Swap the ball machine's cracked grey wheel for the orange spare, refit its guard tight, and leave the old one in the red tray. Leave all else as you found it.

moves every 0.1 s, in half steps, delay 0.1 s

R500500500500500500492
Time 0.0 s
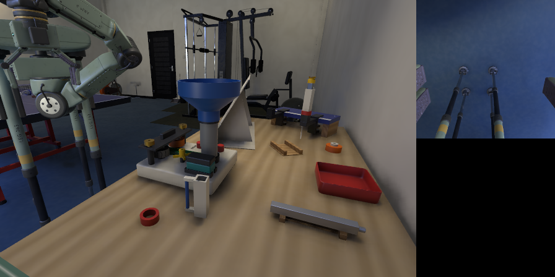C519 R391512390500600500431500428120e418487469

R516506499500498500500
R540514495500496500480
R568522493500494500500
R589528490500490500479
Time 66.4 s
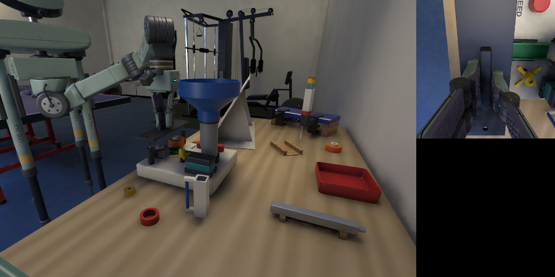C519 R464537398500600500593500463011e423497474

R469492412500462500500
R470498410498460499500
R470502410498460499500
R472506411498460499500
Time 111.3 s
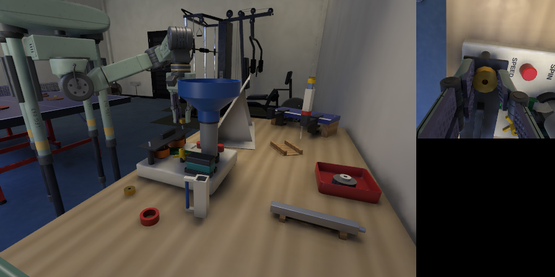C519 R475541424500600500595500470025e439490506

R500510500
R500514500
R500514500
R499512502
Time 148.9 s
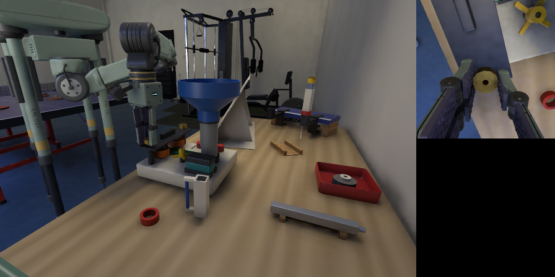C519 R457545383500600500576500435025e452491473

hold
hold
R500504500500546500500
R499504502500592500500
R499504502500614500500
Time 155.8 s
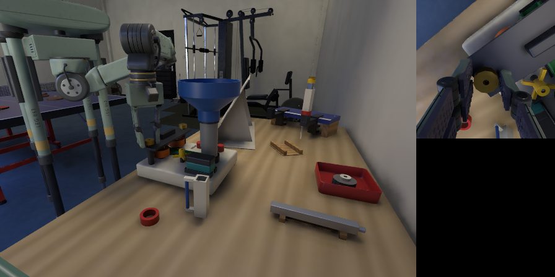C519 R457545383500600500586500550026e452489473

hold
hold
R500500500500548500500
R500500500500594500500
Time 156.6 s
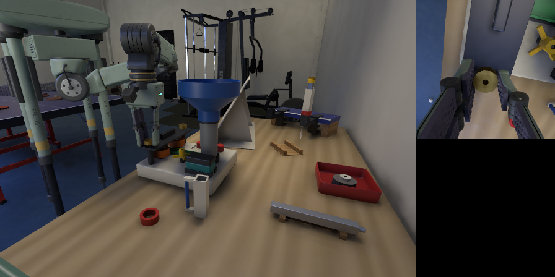C519 R457545383500600500591500459025e454497472

R500500500500616500500
R498500499500614500500e502506496
R498500499500616500500e498492499
R498500499500614500500
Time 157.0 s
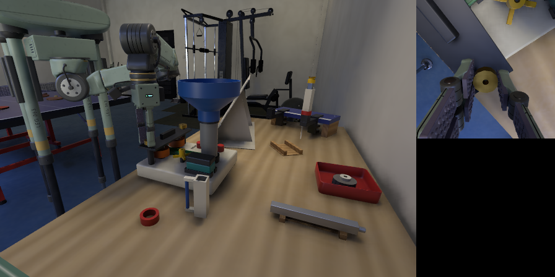C519 R457545383500600500541500409025e455500472

R498500499500616500500e502508501
R498500499500616500500e498492499
R498500499500616500500
R497500501500614500500
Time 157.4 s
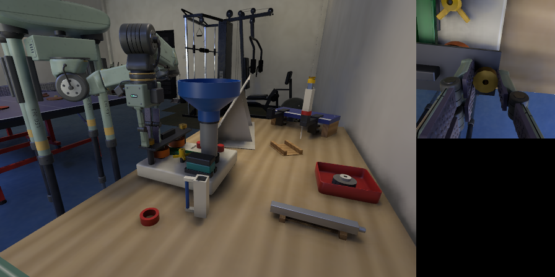C519 R457545383500600500449500414025e455499472

R497500501500612500500
R497500501500608500511
R497500501500566500500
R500500500500516500500
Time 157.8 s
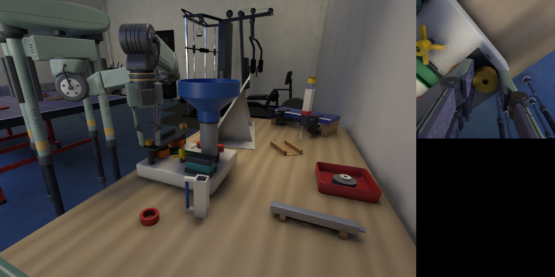C519 R456545383500600500406500466031e455504471

R500500500500456500500
R500500500500412500500
R500500500500390500500
R500500500500388500500
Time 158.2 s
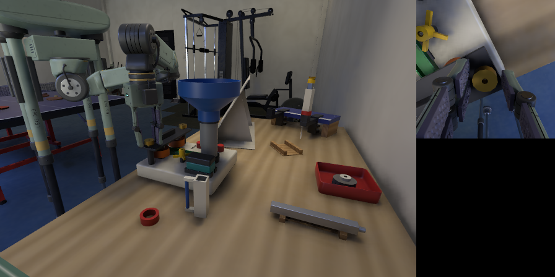C519 R456545383500600500435501424036e455501471

R501500498500388500500e492468507
R502500501500386500500
R502500501500388500500
R500500500499388502500
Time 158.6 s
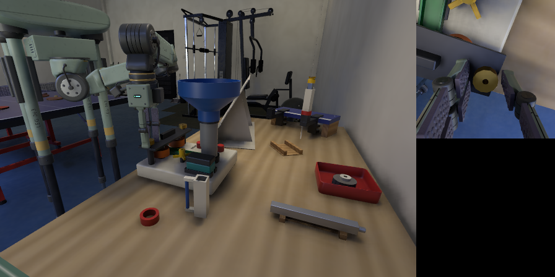C519 R457546383500600501511501401036e453494472

R500500500500386500500
R500500500500388500500
R500500500500386500500
R500500500500388500500e496492503
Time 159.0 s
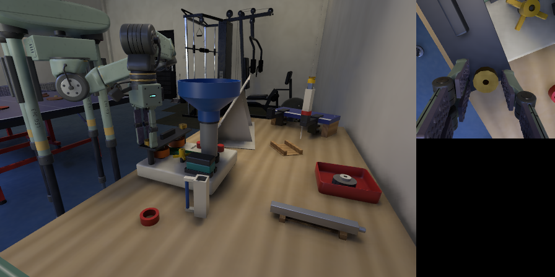C519 R457546383499600500580501440036e451488473

R500498500500388500500e498498504
R500500500500388500500e498496504
R500500500501386498500e501502503
R500500500500396500480
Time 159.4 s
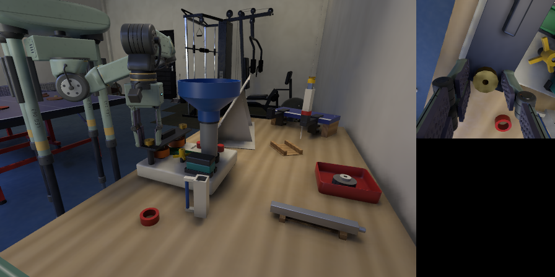C519 R457545383500600500598500518036e451488473

R500500500500436500500
R502498501500484500500
R500500500500544500500
R500500500500588500500
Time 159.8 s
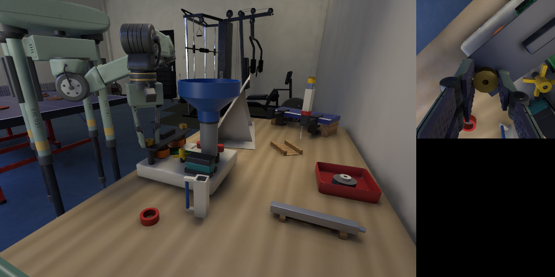C519 R457545383500600500594500533026e451488473

R500500500500610500500
R500500500500612500500
R500502500500612500500
R500502500500612500500
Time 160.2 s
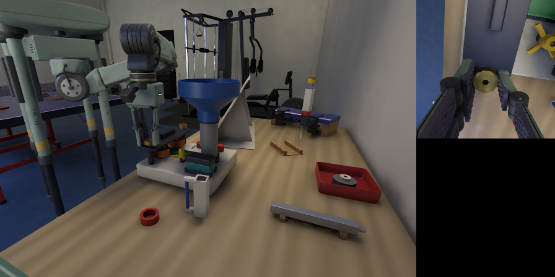C519 R457545383500600500589500454025e453494472

R498500499500612500500
R498500499500614500500
R498500499500612500500
R498500499500614500500e501502498
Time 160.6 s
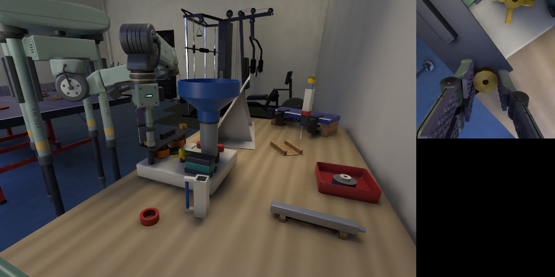C519 R457545383500600500528500404025e455500472

R498502499500612500500e499496502
R498502499500614500500
R498500499500614500500e500500500
R497500501500614500500e497490501
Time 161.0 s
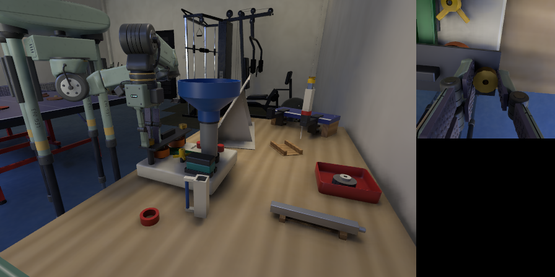C519 R457545383500600500449500414025e455500472

R497500501500614500500
R497500501500606500511
R497500501500568500500
R497500501500516500500
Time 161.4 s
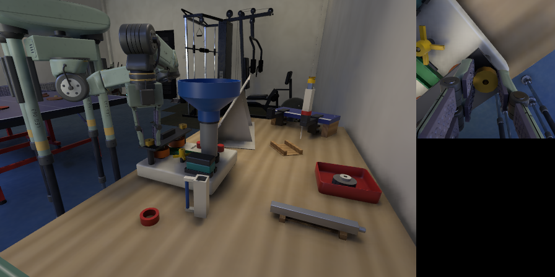C519 R456546383500600500406500466030e455501471

R500500500500456500500
R503500499500412500500
R503500499500392500500
R500500500500388500500e492468503
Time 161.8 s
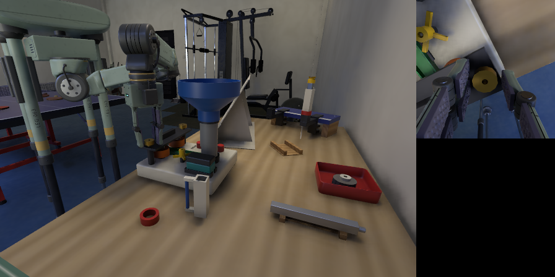C519 R457546383500600500435500424036e454498472

R500500500500388500500
R499500502499388502500
R500500500499386502500
R500500500500386500500
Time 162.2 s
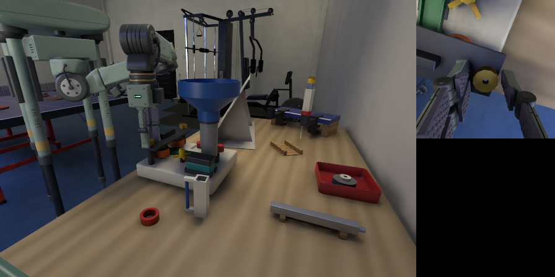C519 R457546383499600500511500401036e452492473

R500500500500388500500
R500500500500388500500e495484502
R502500501500388500500e499496502
R502500501500388500500
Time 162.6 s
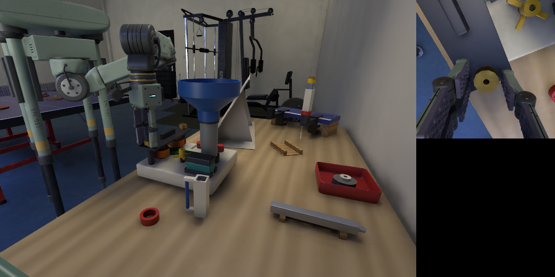C519 R457546383500600500580500440036e451488473

R500500500500388500500e499500502
R500498500500388500500e500504500
R500500500500388500500e502508501
R500500500500392500480e502506501
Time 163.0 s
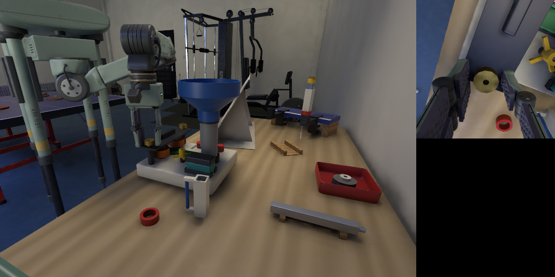C519 R457546383500600500598500518036e451488473

R500500500500434500500
R500500500500478500500
hold
hold
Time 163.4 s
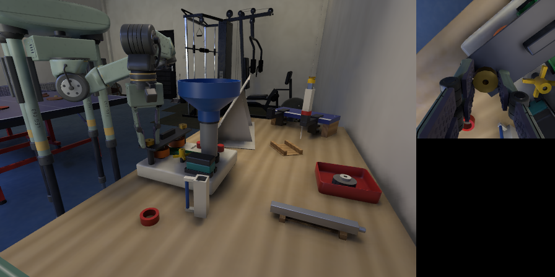C519 R457546383500600500590500544026e451488473

hold
hold
R500500500500546500500
R500500500500592500500
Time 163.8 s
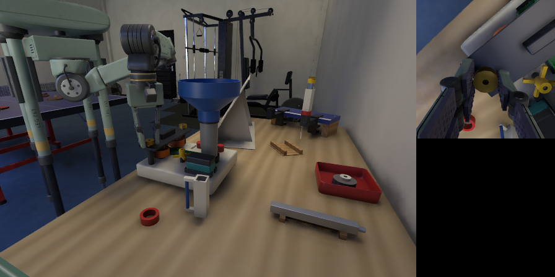C519 R457546383500600500594500534025e451489473

R500500500500616500500
R500500500500616500500
R500500500500616500500
R500500500500614500500
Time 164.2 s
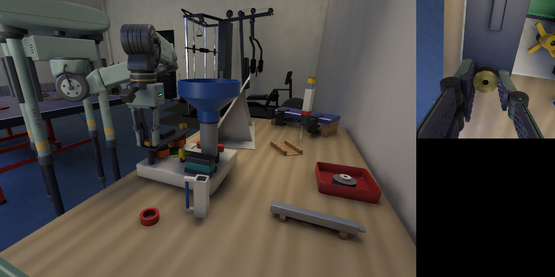C519 R457546383500600500589500454025e454496472

R498500499500616500500
R498500499500616500500
R498500499500616500500e500498500
R498500499500614500500
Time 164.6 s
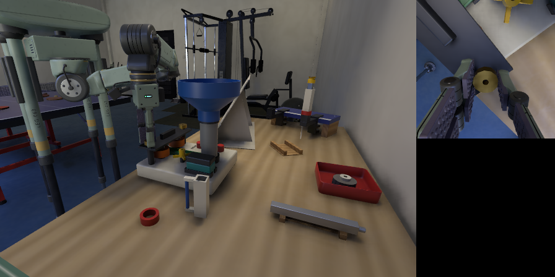C519 R457546383500600500526500403025e455500472

R498500499500616500500
R498500499500616500500e500500500
R498500499500614500500e497486507
R497500501500608500511
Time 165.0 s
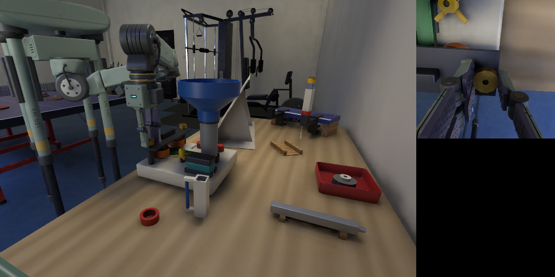C519 R457546383500600501445501416025e455499472

R497500501500566500500
R498500499500516500500
R500500500500456500500
R502500501500412500500
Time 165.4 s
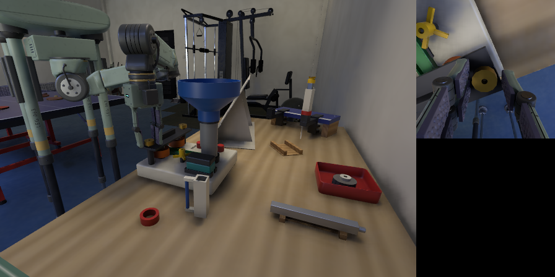C519 R456546383500600501433501426036e455499471

R502500501500392500500
R502500501500386500500
R500500500500386500500
R500500500498386499500
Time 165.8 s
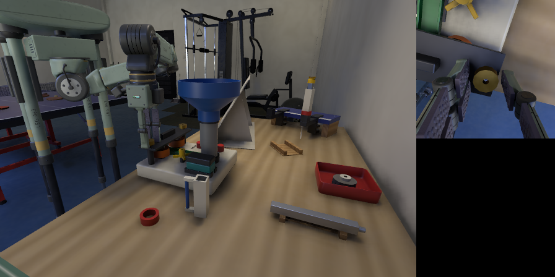C519 R457546383500600501506501400036e453494472

R500500500498388499500e488466506
R500500500500390500500
R500498500500390500500
R500500500500390500500e499498502
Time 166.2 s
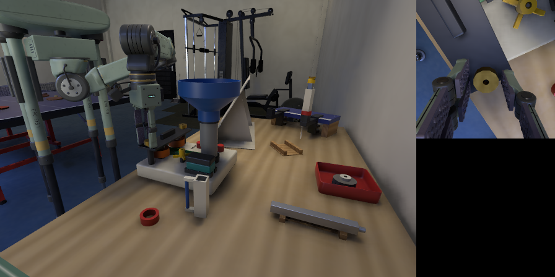C519 R457546383500600500576500435036e451487473

R500500500500388500500
R500500500499388502500e504512502
R502498501500386500500e501504503
R502500501500388500500e499498502
